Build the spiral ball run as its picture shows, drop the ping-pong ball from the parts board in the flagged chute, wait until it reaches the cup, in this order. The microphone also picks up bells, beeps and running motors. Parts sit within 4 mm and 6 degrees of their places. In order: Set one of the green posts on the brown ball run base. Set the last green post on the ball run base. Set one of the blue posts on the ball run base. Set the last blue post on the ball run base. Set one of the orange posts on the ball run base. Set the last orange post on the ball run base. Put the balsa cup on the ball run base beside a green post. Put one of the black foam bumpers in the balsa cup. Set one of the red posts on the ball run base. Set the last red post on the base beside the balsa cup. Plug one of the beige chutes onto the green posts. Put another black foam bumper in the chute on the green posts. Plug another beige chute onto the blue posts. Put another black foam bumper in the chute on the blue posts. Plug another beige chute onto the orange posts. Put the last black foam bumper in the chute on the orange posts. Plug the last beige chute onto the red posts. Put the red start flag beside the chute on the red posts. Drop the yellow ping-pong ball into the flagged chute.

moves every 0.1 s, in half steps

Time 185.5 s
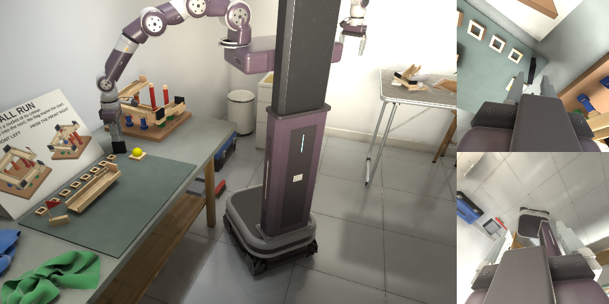C532 R646601639500600500570500428094e625479626 L389658528500600500494500600036e435550545

hold
hold
hold
hold
L501508498
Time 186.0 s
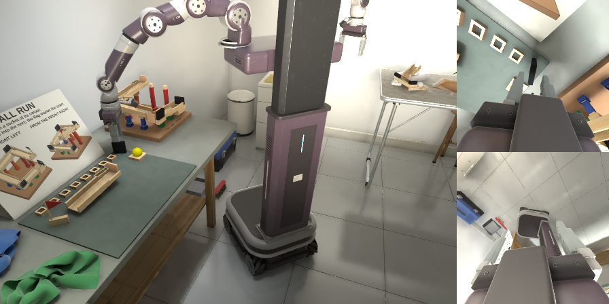C532 R646601639500600500570500428094e625479626 L389658528500600500494500600036e434550545

L501520498502498501500
L503528500
L500530500
L500528500
L500522500
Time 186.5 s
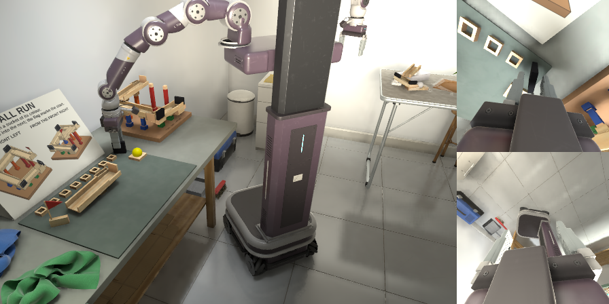C532 R646601639500600500570500428094e625479626 L389666528500600501493500600036e435557544

L502512501
L502504501
hold
L502498501500500500464
hold
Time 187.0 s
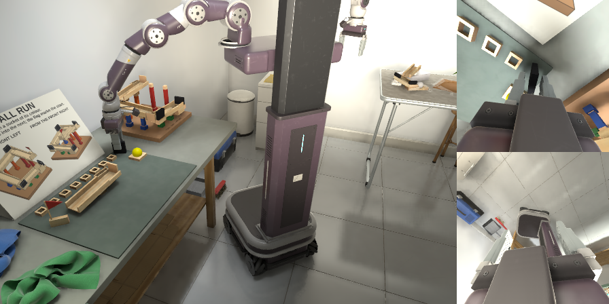C532 R646601639500600500570500428094e625479626 L390667528500600500493500600017e435559544

hold
hold
L502494501
L502476501
L501454506500498500500
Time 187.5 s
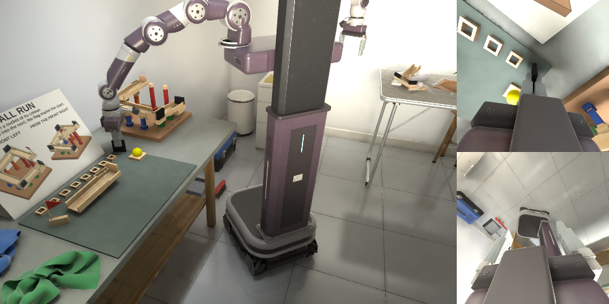C532 R646601639500600500570500428094e625479626 L389664528500600500493500600007e435557544

L500434524500492500500
L498422548500486500500
L497424569500480500500
L497432582501476498500
L497436589501474498500
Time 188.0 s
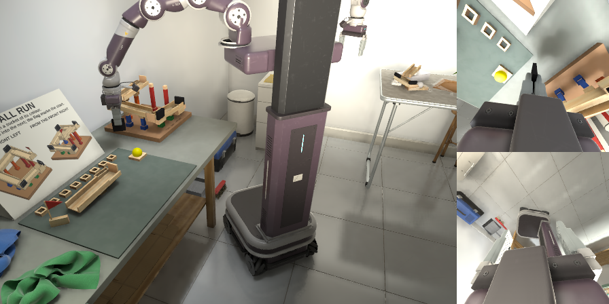C532 R646601639500600500570500428094e625479626 L388646542499600500476500597007e434538552

L497436589501474498500
L495436588501474498500
L497436589501474498500
L497436589503474500500
L497438589503474500500
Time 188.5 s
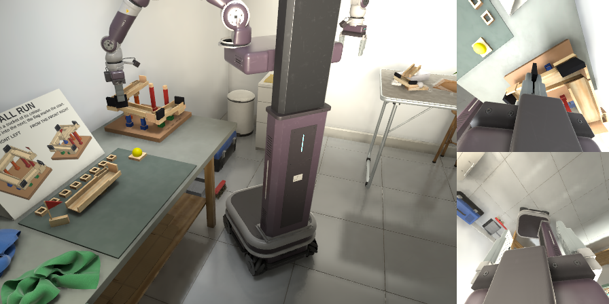C532 R646601639500600500570500428094e625479626 L387630565499600500454500589007e436523566

L496442591501474498500
L495448595501472498500
L494464600502470501500
L494474604502468501500
L494482604503468500500
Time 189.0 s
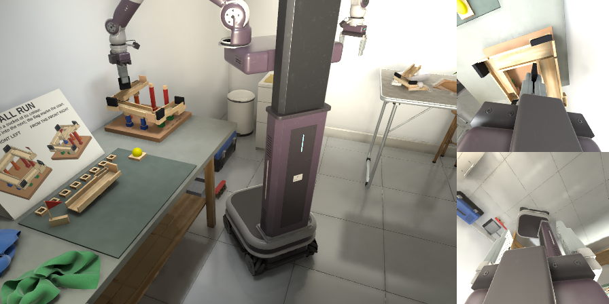C532 R646601639500600500570500428094e625479626 L386620590500600499432500574007e438516581

L495486605503468500500
L494486607502468501500
L494486607500468500500
L494484607502468501500
L495490602502470501500
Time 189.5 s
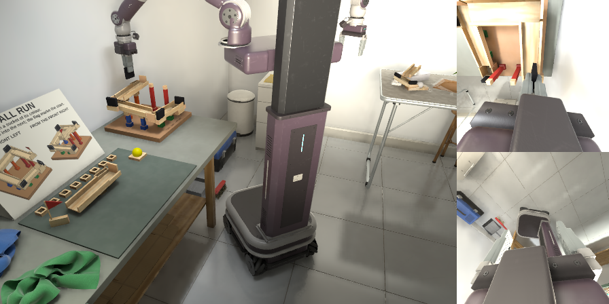C532 R646601639500600499570500428094e625479626 L384616618500600499414500551007e439520596

L495504595502472501500
L494520582502476501500
Re498500499 L496536549502484501500e490542530
L499542519
L500528500
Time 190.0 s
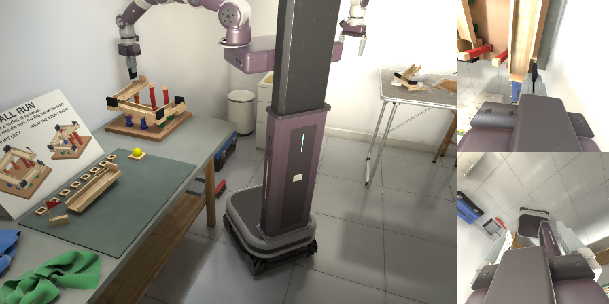C532 R646601639500600499570500428094e625479626 L384624633500600499407500538007e437530606

hold
hold
hold
hold
L504500498
L505502496501500498500
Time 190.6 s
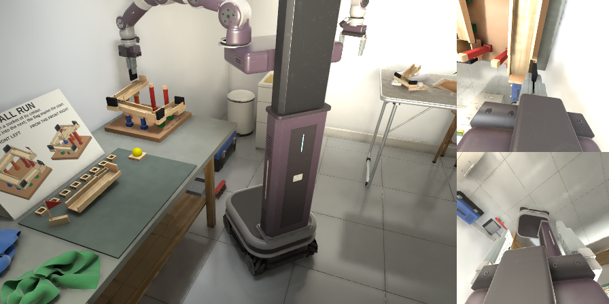C532 R646601639500600499570500428094e625479626 L384624632500600500407500538007e437531606

L507502497
L505500496503500500500
L504504498
L502508497
L503510500
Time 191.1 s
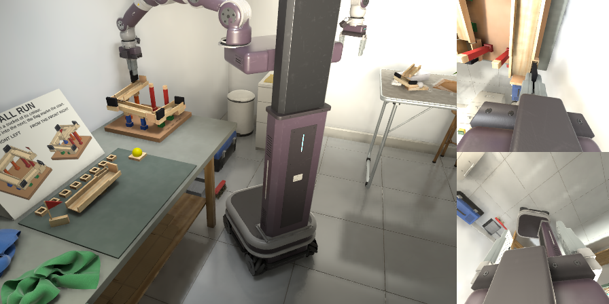C532 R646601639500600499570500428094e625479626 L385626632500600501407500538007e437531605

L501510498
L501510498
L501510498
L503510500
L503510500
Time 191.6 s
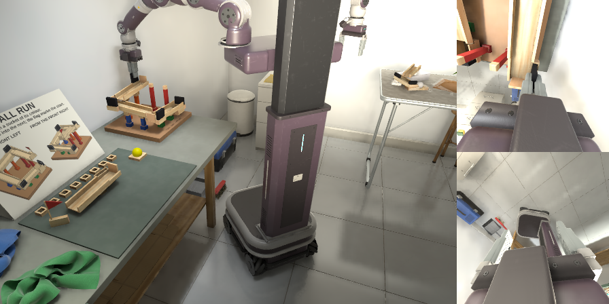C532 R646601639500600499570500428094e625479626 L385629632501600501407500538007e437533605

L501510498
L501506498
L501502498
hold
hold
hold
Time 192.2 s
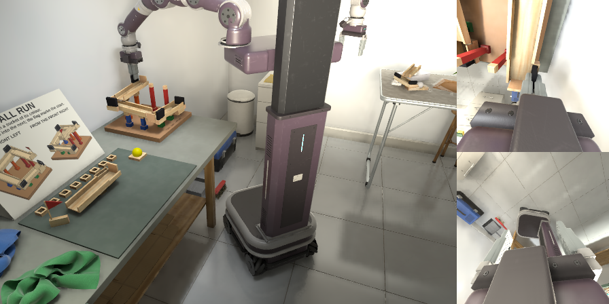C532 R646601639500600499570500428094e625479626 L385631632500600501407500538007e437535605

L503498500500502500519
hold
L501498498500500500500
hold
L501484498
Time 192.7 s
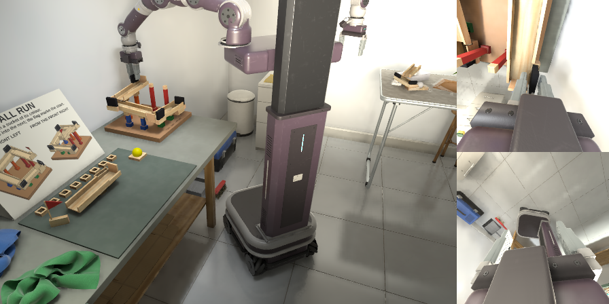C532 R646601639500600499570500428094e625479626 L385631632501600501408500538026e437535605

L501460498
L501444498
L501442498499500502500
L504456498497500500500
L503476500
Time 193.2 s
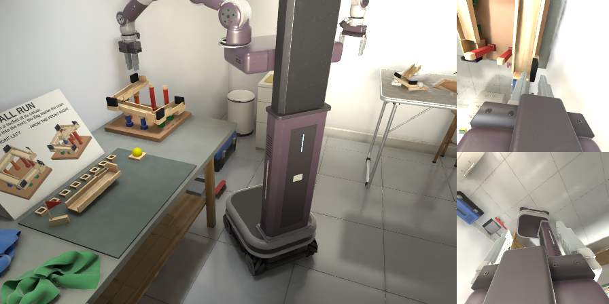C532 R646601639500600499570500428094e625479626 L385619632500600500408500538026e439526605

L501494498
hold
hold
hold
hold
B496504500
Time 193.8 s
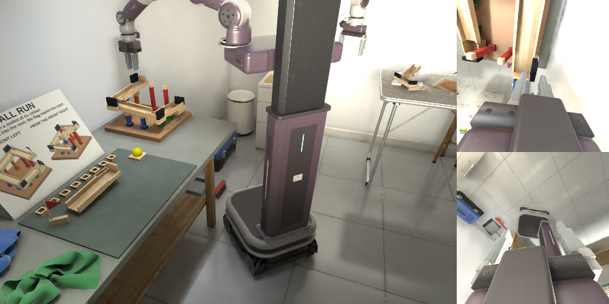C532 R646601639500600499570500428094e625479626 L385619632500600500408500538026e439526605

B489511500
B480519500
B473527500
B466533500
B460539500
